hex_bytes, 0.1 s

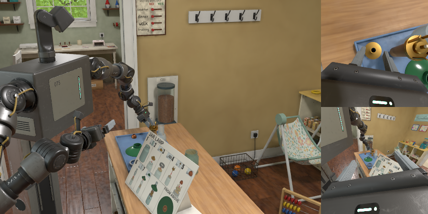R -233 471 1091, 24 7 97, 93 -31 -20, 110. L -61 856 1975, 57 82 -11, -19 0 -98, 50. Camera 1712, 0 34 94, 100 1 0

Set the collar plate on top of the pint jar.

8008008008008008000007DF7FE8708008008008A8
